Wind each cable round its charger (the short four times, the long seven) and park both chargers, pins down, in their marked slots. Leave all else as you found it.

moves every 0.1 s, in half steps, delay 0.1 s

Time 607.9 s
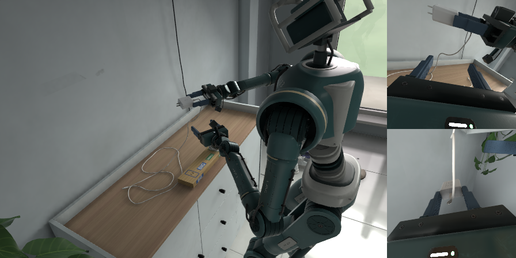C530 R487623529410500457541529414050e606622581 L499648516457499590590491543084e542669396

L467464482550516429500
L463460480556516421500
L461456480557516417500
L459458478557516417500
L459458476557516419500
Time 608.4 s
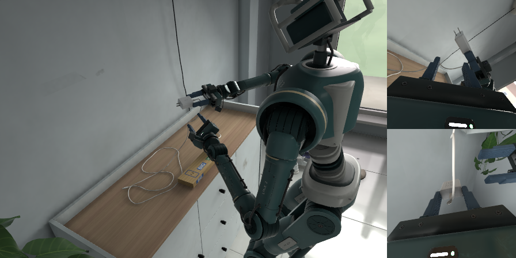C530 R487623529410500457542529414050e606622581 L490640512463484591566426514049e538667394

L459460490550514429500
L459464510541510444500
L465472524524506467500
L476482531509502487500
L487490523
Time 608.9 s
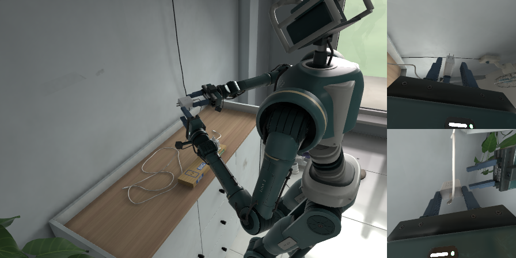C530 R487623529410500457541529414050e606622581 L479629512458471586513404474044e536668401

L497498510
hold
hold
L497496510498498502483
L491494521496498504500
